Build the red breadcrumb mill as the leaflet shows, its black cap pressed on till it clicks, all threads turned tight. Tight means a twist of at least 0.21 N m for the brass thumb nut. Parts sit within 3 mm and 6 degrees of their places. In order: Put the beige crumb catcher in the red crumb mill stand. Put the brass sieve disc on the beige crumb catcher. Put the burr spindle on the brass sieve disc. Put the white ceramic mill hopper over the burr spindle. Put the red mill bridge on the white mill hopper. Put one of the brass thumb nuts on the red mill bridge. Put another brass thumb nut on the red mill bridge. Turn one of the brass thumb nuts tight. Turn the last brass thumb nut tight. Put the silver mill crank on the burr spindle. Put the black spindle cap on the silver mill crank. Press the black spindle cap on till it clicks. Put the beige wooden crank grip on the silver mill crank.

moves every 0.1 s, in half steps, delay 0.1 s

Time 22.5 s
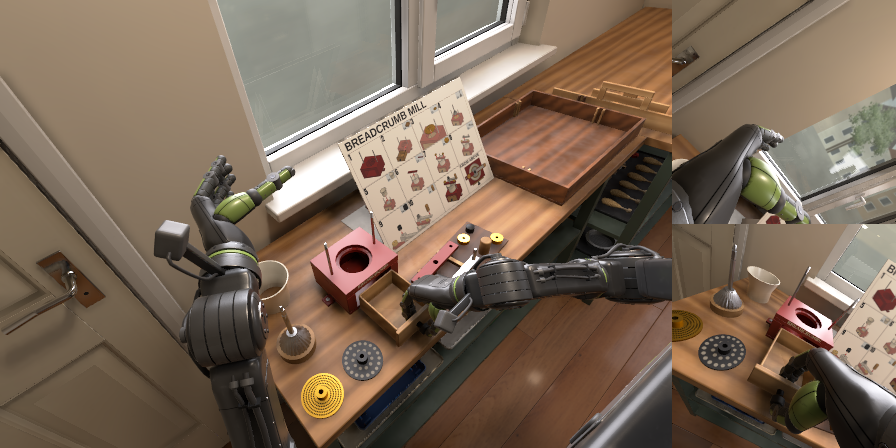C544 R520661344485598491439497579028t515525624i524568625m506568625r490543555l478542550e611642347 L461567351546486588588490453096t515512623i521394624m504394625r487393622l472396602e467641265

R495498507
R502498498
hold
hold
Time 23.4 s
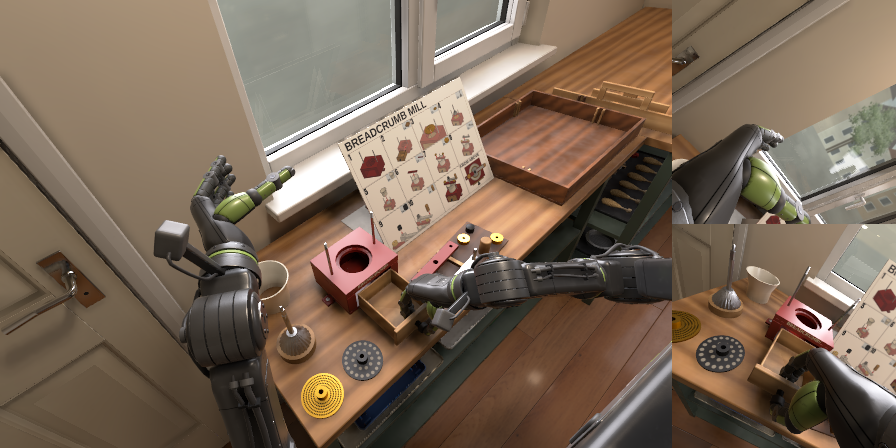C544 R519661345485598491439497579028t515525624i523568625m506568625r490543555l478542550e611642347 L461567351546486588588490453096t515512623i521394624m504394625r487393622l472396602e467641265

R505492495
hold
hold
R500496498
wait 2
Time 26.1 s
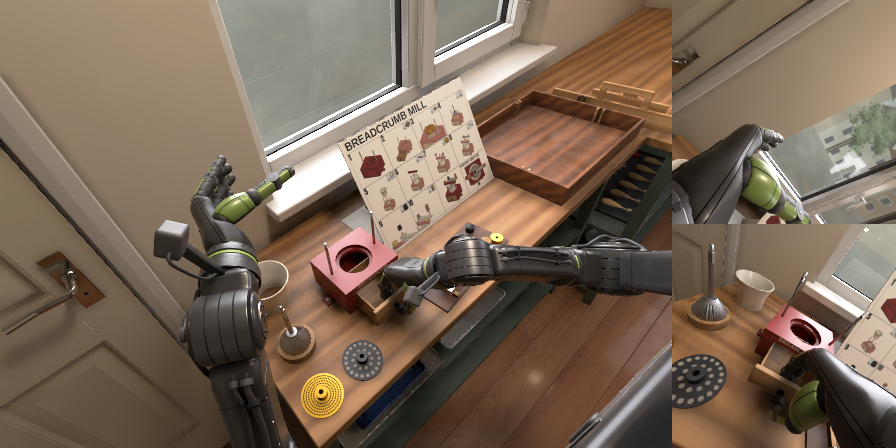C544 R510660357484598492438497579028t515525624i523568625m506568625r490543555l478542550e605640350 L461567351546486588588490453096t515512623i521394624m504394625r487393622l472396602e467641265

hold
hold
R500498498500500500500t501515496i500493498m500494498
R500496498t500505499i500497499m500498499
Rt500499500i500501500m500501500
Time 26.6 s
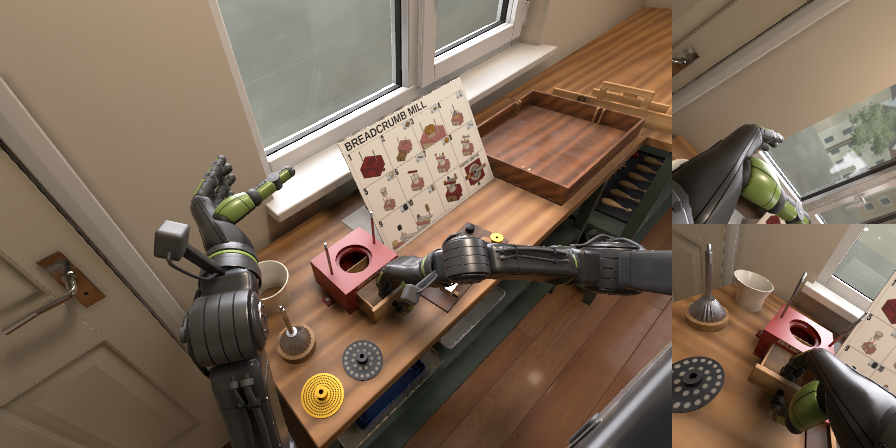C544 R509660357484598492438497579028t515525624i524568625m506569625r490543555l478542550e604640350 L461567351546486588588490453096t515512623i521394624m504394625r487393622l472396602e467641265

Rt500497500i500503500m500503500
R501490496509500506500t500495500i500505500m500505500
R499484492516500513500t500491500i500509500m500509500r500498504l500498504
R500480488523500520500i500506500m500506500r500499503l500499503
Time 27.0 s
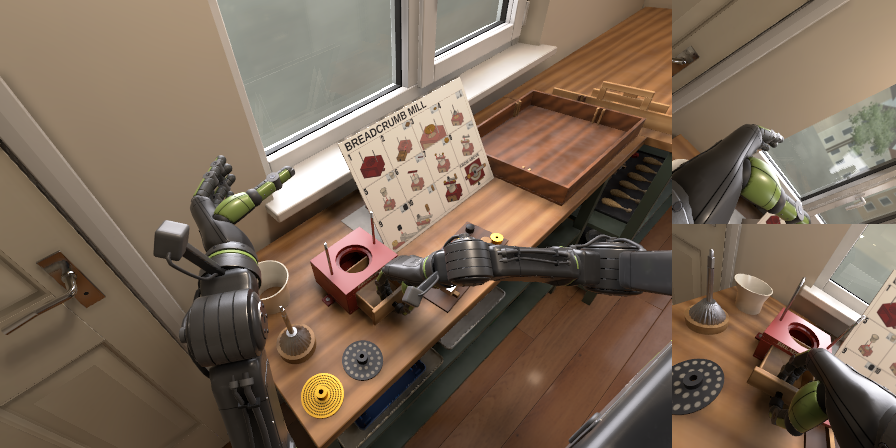C544 R509659357481598496439491578037t515521624i524573625m506573625r490543556l478542550e604640350 L461567351546486588588490453096t515512623i521394624m504394625r487393622l472396602e467641265

R498476486527500523500t500496500r500498507l501498506e522508489
R498476488529500523500i500501500r500499504l501499503
R496480489529500523500
R493488491529500523500m501501500r500500502l500500502
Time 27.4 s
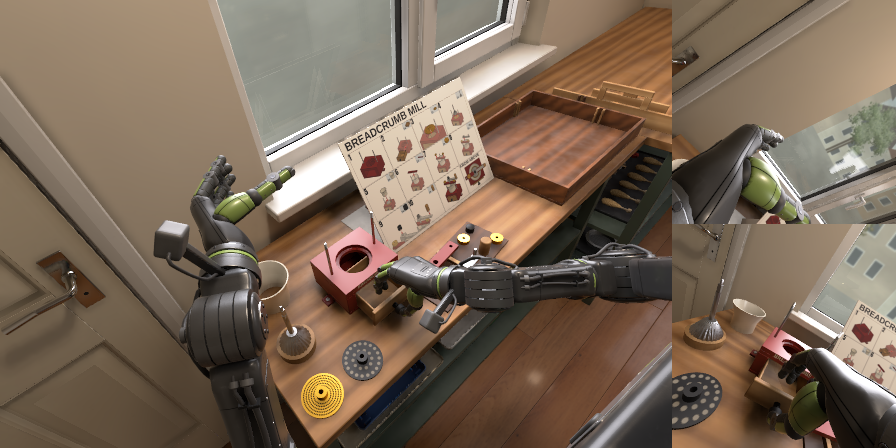C544 R508654355466593516442466574048t515515624i524578625m506578625r490541562l479539556e609642347 L461567351546486588588491453096t515512623i521394624m504394625r487393622l472396602e467641265

R493494495529500523500
R492498499531500523500r500500502
R492500499531500523500r500500502l500500502
R488500500527500523500e511512480
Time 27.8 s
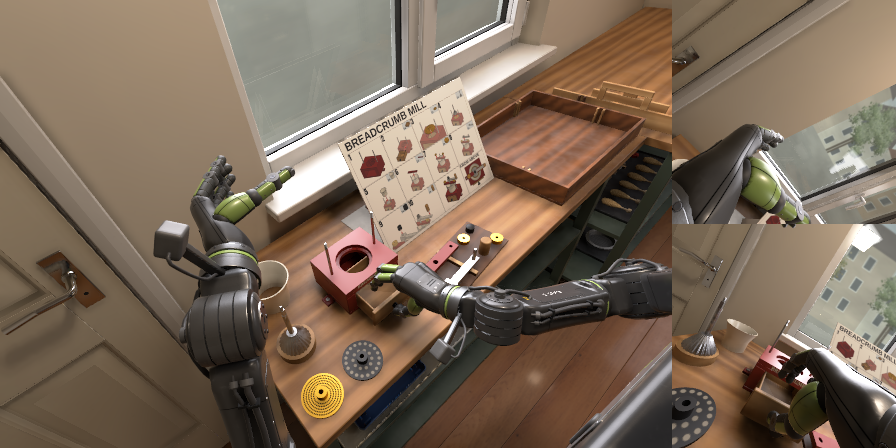C544 R505653355451580536450441563048t515515624i524578625m507579625r490541564l478539558e614646342 L461567351546486588588490453096t515512623i521394624m504394625r487393622l472396602e467641265

R483500507523500520500e502508486
R476498524516500513500e490502500
R470498538e478496513
R471496540e475492518
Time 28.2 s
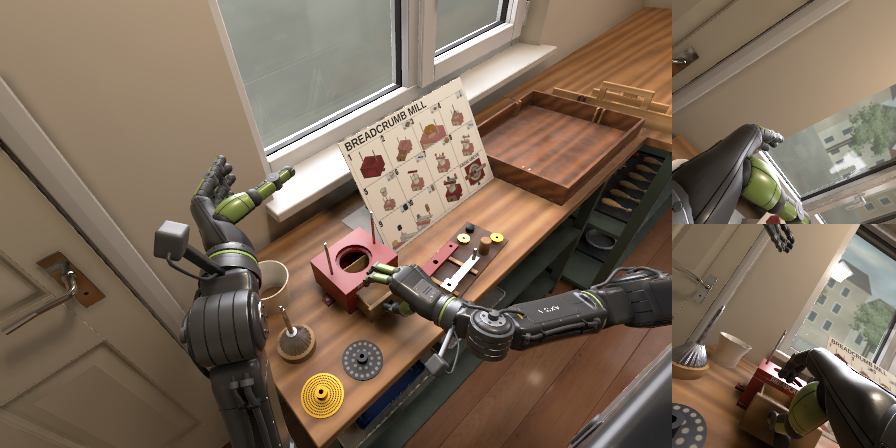C544 R500652359442567546458427554048t515515624i524578625m507579625r490541565l478539559e614648339 L461567351546486588588490453096t515512623i521394624m504394625r487393622l472396602e467641265

R474498534
R484498524
R492496513
R494496509
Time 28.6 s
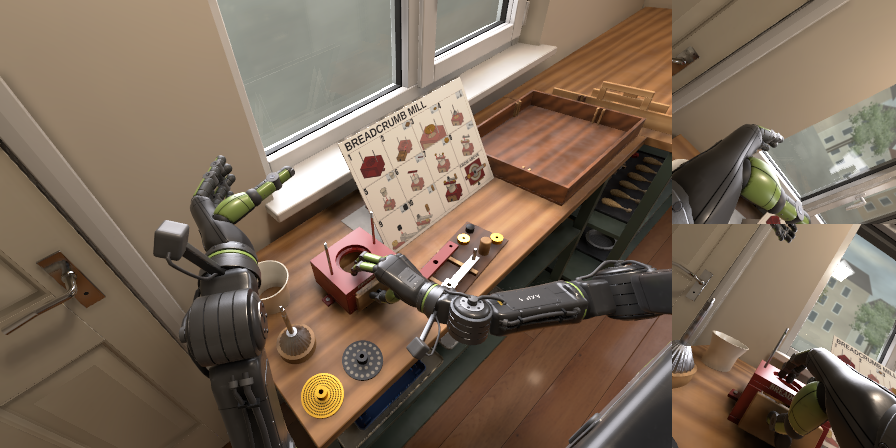C544 R495652366442567546458427554048t515515624i524578625m507579625r490541565l478539559e609646342 L461567351546486588588490453096t515512623i521394624m504394625r487393622l472396602e467641265

R495498507
R497498504
hold
Rt501502500
Rt501503500
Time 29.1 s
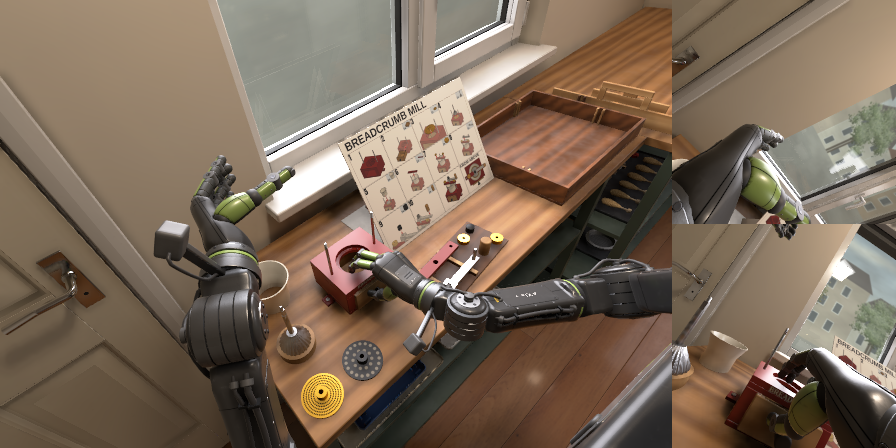C544 R494652367442567546458427554050t515514624i524578625m507579625r490541565l478539559e608646342 L461567351546486588588490453096t515512623i521394624m504394625r487393622l472396602e467641265

R502498498
R510488489
R518478479t500504500
R521474473t500501500
R520476475t500499500
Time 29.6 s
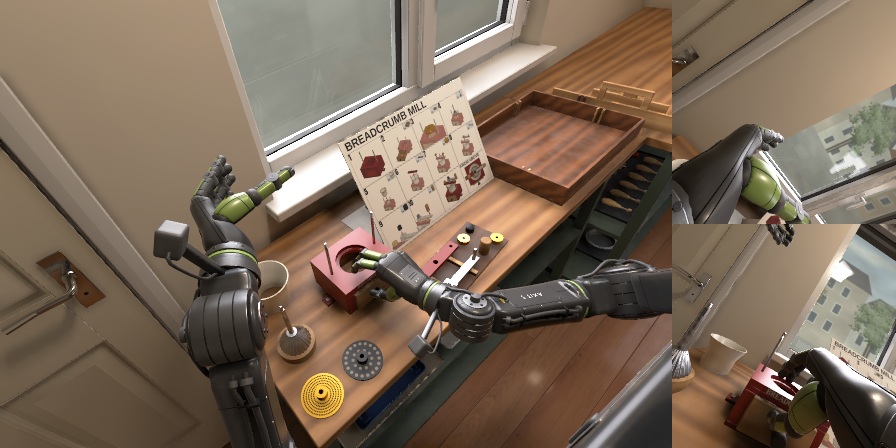C544 R496649364442567546458427554047t515517624i524578625m507579625r490541565l478539559e610646342 L461567351546486588588490453096t515512623i521394624m504394625r487393622l472396602e467641265

R512484486
R505494495
hold
hold
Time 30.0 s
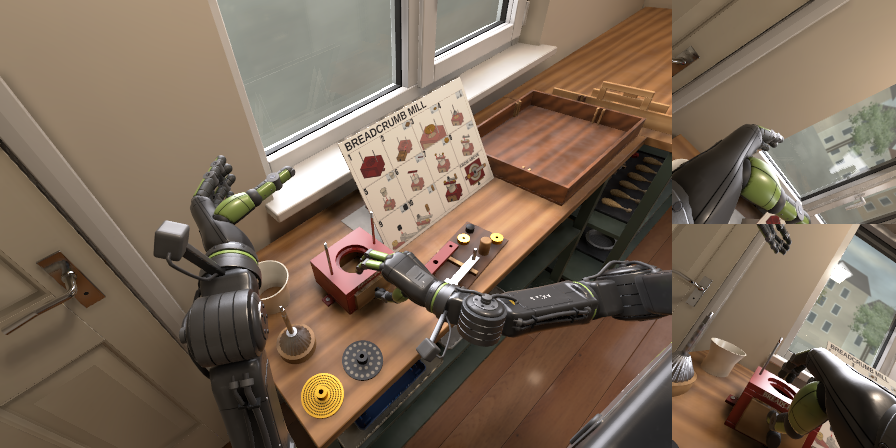C544 R498647362442567546458427554048t515516624i524578625m507579625r490541565l478539559e611647341 L461567351546486588588490453096t515512623i521394624m504394625r487393622l472396602e467641265

R502498498i500501501
Rt500497501i499505502m499495499
Rt500489501i497513502m498483489
Rt500480500i495521499m499470471
Rt500477498i493520497m500472456
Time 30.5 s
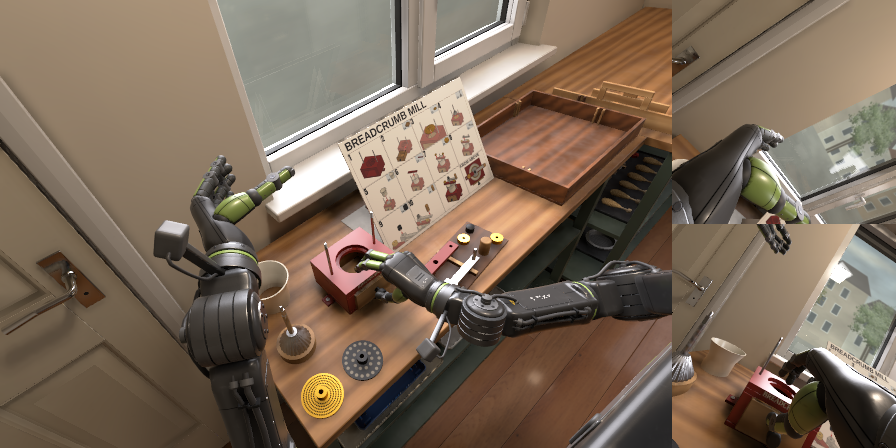C544 R498647362442567546458427554051t515511625i523585627m506571622r490541565l478539559e611647341 L461567351546486588588490453096t515512623i521394624m504394625r487393622l472396602e467641265

Rt500483498i494514497m502484463
hold
hold
Rm500500498
